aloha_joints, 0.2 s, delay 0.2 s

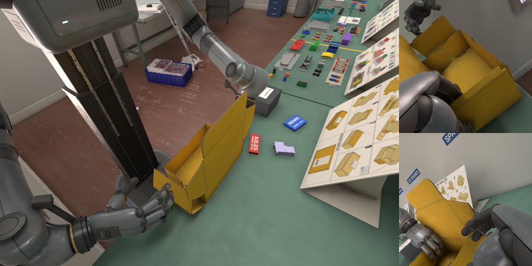R joints -10 22 7 99 99 -75 -10, 426 -188 943, -27 90 -34, 95 30 6, 76, tips 17 -1 124, 27 90 125, 6 94 125, -17 95 121. L joints 11 31 -30 97 65 -71 -63, 459 121 835, 0 -1 -100, 0 100 -1, 12, tips 17 -39 122, 25 -67 124, 6 -67 123, -14 -67 120. Torso joints 787. Base. Camera 664 -266 1347, -45 51 -73, 80 60 -6
[0.190, 0.539, -0.531, 1.699, 1.128, -1.238, -1.092, 0.12, 0.017, -0.039, 0.122, 0.025, -0.067, 0.124, 0.006, -0.067, 0.123, -0.014, -0.067, 0.120, -0.182, 0.391, 0.125, 1.735, 1.732, -1.310, -0.170, 0.79, 0.017, -0.001, 0.124, 0.027, 0.090, 0.125, 0.006, 0.094, 0.125, -0.017, 0.095, 0.121, 0.787, 0.000, 0.000, 0.000]

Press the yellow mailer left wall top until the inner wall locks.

[0.190, 0.537, -0.534, 1.695, 1.127, -1.236, -1.093, 0.00, 0.018, -0.045, 0.121, 0.025, -0.063, 0.123, 0.006, -0.066, 0.123, -0.015, -0.067, 0.121, -0.230, 0.422, 0.047, 1.927, 1.640, -1.311, -0.210, 0.53, 0.017, 0.014, 0.124, 0.027, 0.080, 0.125, 0.006, 0.082, 0.125, -0.016, 0.084, 0.121, 0.787, 0.000, 0.000, -0.001]
